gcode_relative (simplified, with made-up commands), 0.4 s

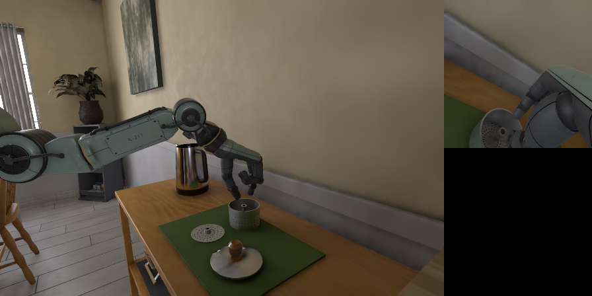R 831 -97 100, 8 0 -100, 100 0 8, 10, tips 19 35 149, 21 77 150, 8 53 89, -14 48 80. Camera 559 -649 337, 36 92 -18, 93 -37 -5

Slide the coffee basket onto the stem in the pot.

G91 G1 X-0.5 Y1.0 Z-18.3 A0.0 B0.0 C0.0 S9.7
